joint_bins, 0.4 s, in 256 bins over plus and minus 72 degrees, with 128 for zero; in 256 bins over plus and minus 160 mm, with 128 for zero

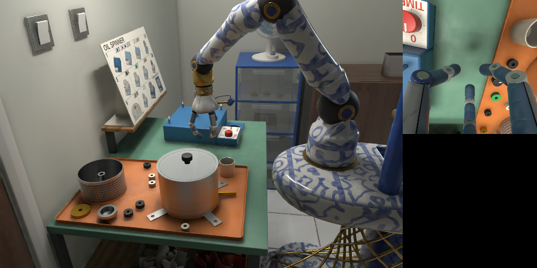R joints -15 29 -38 110 25 53 -106, 459 -98 94, -5 6 -100, 36 93 4, 36, tips 0 -26 147, 22 13 146, -23 13 146. Torso joints 452. Base. Camera 280 899 594, 18 -88 -44, -98 -18 -4

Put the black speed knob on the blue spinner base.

117 146 126 111 146 141 180 65 128 127 128 128 128 128 128 128 128 127 128 128 128
